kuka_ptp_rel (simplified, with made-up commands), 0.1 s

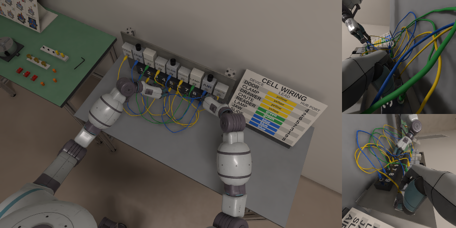R joints 75 34 -32 91 67 -57 -80, 921 -171 210, 78 0 -62, 0 100 0, 5, tips 24 40 133, 27 76 135, 9 54 93. L joints 61 21 -18 85 59 -58 -96, 922 155 79, 79 -2 -61, 1 100 -1, 5, tips 24 -40 133, 26 -77 135, 9 -54 93. Torso joints 442. Base. Camera 300 -236 1279, 37 20 -91, 46 -89 0

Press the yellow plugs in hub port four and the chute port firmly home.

R: GRIP(0.0)
L: GRIP(0.0)
